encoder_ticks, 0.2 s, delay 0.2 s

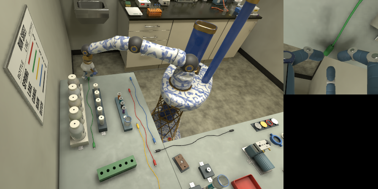R joints 73 75 -2 41 -1 57 -21, 233 -652 839, -2 -14 -99, 62 -78 10, 30, tips 0 -23 133, 19 11 133, -20 12 133. Torso joints 586. Base. Camera 920 17 1706, -64 -20 -74, -43 89 13
2880,2905,2021,2511,2035,2692,1807,30,0,-23,133,19,11,133,-20,12,133,586,0,0,2048

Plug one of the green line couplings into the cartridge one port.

2877,3003,2021,2382,2037,2738,1813,30,0,-23,133,20,11,133,-20,12,133,586,0,0,2048
